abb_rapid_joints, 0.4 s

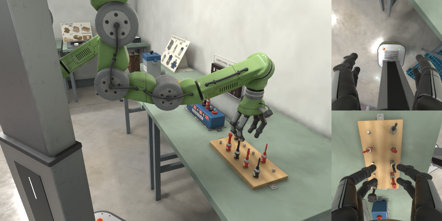R joints 53 -10 73 48 124 144 -71, 342 -543 131, 0 1 -100, -78 62 0, 45, tips 18 -31 147, 18 30 147, -18 31 146, -18 -31 147. L joints -27 -63 93 87 112 157 -131, 307 83 167, 0 0 -100, 0 -100 0, 126, tips 18 74 147, 18 -74 147, -18 -74 147, -18 74 147. Torso joints 755. Base. Camera -438 -663 588, 77 46 -44, 52 -86 0
T_ROB_R: MoveAbsJ [53.2,-10.5,72.7,48.4,123.7,143.8,-71.4], vmax, fine, tool0;
T_ROB_R: g_MoveTo 44.8;
T_ROB_R: Set_thumb [18.4,-30.7,146.5];
T_ROB_R: Set_index [18.4,30.1,146.7];
T_ROB_R: Set_middle [-18.4,31.2,146.4];
T_ROB_R: Set_ring [-18.4,-31.0,146.6];
T_ROB_L: MoveAbsJ [-26.7,-63.5,92.8,86.9,111.8,157.4,-131.4], vmax, fine, tool0;
T_ROB_L: g_MoveTo 126.1;
T_ROB_L: Set_thumb [18.4,74.0,146.6];
T_ROB_L: Set_index [18.4,-74.1,146.5];
T_ROB_L: Set_middle [-18.4,-74.1,146.5];
T_ROB_L: Set_ring [-18.4,74.1,146.5];
Set_torso [754.7];
Set_base [0.0,0.0,0.0];

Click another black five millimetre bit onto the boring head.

T_ROB_R: MoveAbsJ [64.7,-5.7,71.1,43.8,125.5,140.7,-80.7], vmax, fine, tool0;
T_ROB_R: g_MoveTo 44.9;
T_ROB_R: Set_index [18.4,30.4,146.8];
T_ROB_R: Set_middle [-18.4,31.1,146.4];
T_ROB_R: Set_ring [-18.4,-30.9,146.6];
